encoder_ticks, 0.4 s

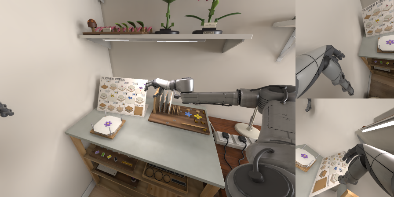R joints 50 90 -62 108 18 6 64, 683 -338 237, 55 32 -77, 56 55 62, 53, tips 13 16 134, 25 86 136, 7 85 136, -11 43 71. L joints 96 85 -74 104 -93 72 -137, 602 298 306, 0 0 -100, -100 0 0, 104, tips 9 10 133, 25 -112 135, 6 -113 135, -11 -113 131. Torso joints 685. Base. Head -27 30. Camera 136 -41 559, 77 -39 -51, -45 -89 0
2617,3072,1341,3282,2251,2120,2778,53,13,16,134,25,86,136,7,85,136,-11,43,71,3137,3017,1210,3228,986,2863,489,104,9,10,133,25,-112,135,6,-113,135,-11,-113,131,685,0,0,2048,1744,2392

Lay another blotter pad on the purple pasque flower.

2718,3148,1200,3148,2159,2305,2864,24,15,31,135,25,70,136,7,69,136,-11,43,71,3137,3016,1210,3227,986,2863,489,104,9,10,133,25,-112,135,6,-113,135,-11,-113,131,685,0,0,2048,1744,2392
